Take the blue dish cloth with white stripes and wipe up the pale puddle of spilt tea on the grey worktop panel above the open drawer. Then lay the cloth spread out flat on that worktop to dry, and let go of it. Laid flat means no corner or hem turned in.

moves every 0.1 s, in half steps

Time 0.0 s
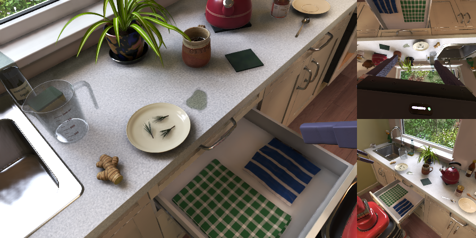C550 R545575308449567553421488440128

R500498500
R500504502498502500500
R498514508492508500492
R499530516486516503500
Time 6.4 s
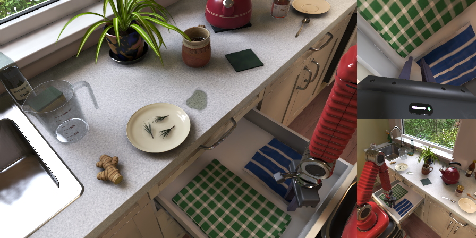C550 R576725338500600500504500600028

hold
hold
hold
R500502500
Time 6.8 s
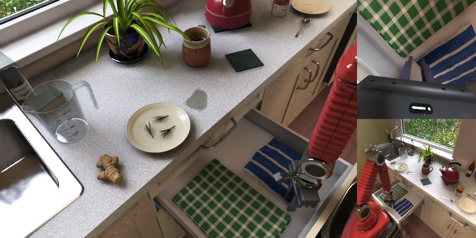C550 R576725338500600500504500600028

R500504500500500500472
hold
hold
hold
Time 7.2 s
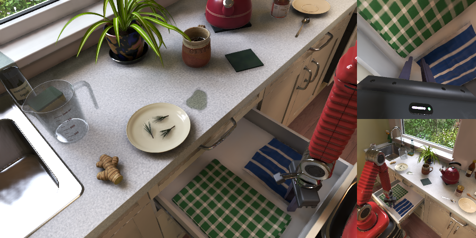C550 R576725338500600501504499600025

hold
hold
hold
hold
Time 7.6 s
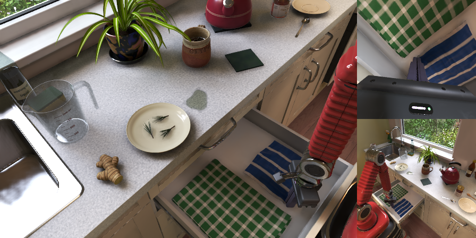C550 R576725338500600501504499600001

hold
hold
R500498500
hold
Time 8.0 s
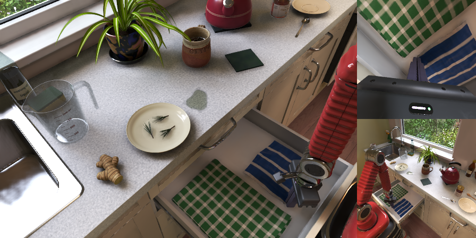C550 R576725338500600500504499600001

R498502500
hold
R500498500
R500500500500500500500
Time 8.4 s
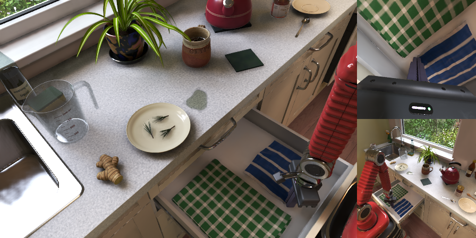C550 R576725338500600500504500600001

hold
hold
hold
hold
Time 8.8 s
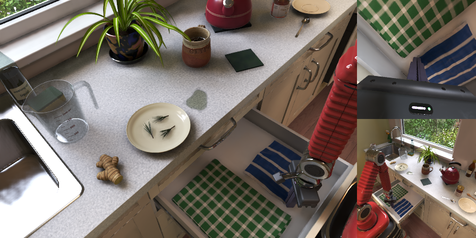C550 R576725338500600500504500600001

hold
hold
R500500500
hold
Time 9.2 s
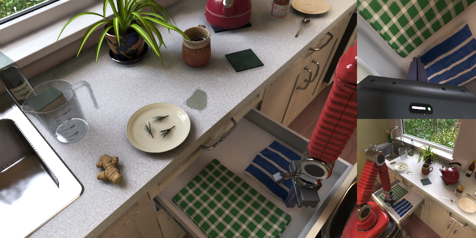C550 R576725338500600500504500600001

hold
hold
hold
hold
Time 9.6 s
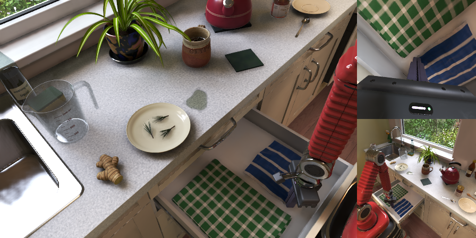C550 R576725338500600500504500600001

hold
R500488500498492500500
R500474500498486500500
R500452502498478498500
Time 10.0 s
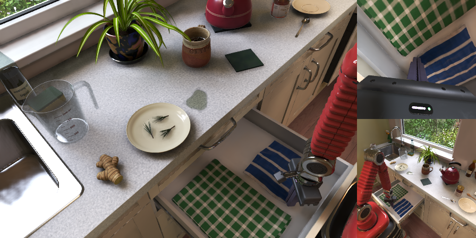C550 R576722338501600500497500600001

R498438502498468496500
R498426502496460496500
R496420502496458496500
R490418510498458496500
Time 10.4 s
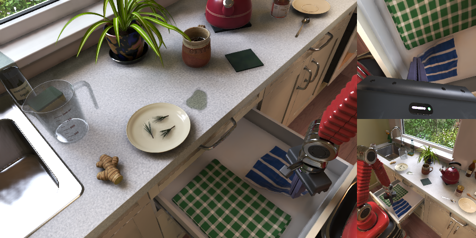C550 R575706339503600498469503595001

R483422521500460496500
R473432531500464498500
R465442539502468502500
R458448548504472504500
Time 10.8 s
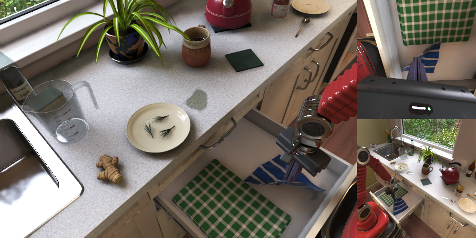C550 R568693346503600499445502584001

R456450552504474504500
R456454552504474506500
R456454550504474506500
R456450548504476506500
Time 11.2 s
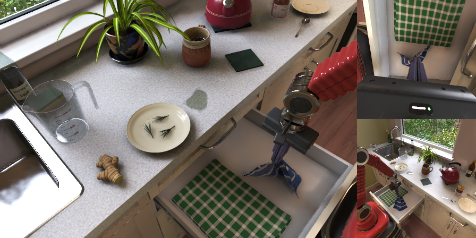C550 R559683357499600502430498571001

R458446548504480506500
R465438539506488506500
R473430529506494506500
R483422519506504508500
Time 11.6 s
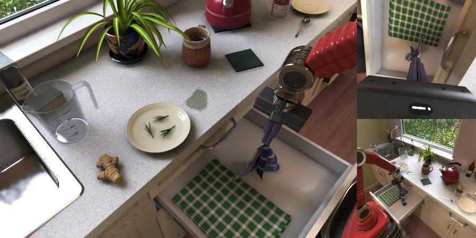C550 R552669365495600505425492566001

R490418510506512508500
R494418506506514508500
R494424504504516508500
R496444500502526508500
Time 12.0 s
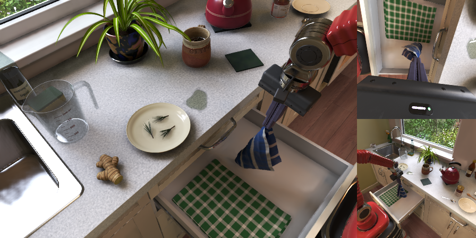C550 R550655366490599510432486572001

R496464496498538508500
R494480494494548510500
R494486492492556510500
R494488490492564510500
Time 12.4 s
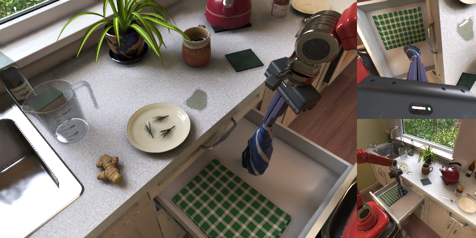C550 R549649365487599511467485593001

R492488490492570512500
R492490488492572512500
R492490488490572512500
R492490488490572512500
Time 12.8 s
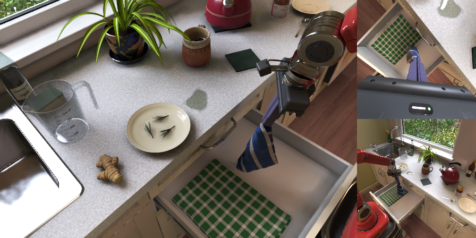C550 R547648363485598513514489598001

R494490490490572512500
R494490490491572514500
R492492490491572514500
R492492490488572512500
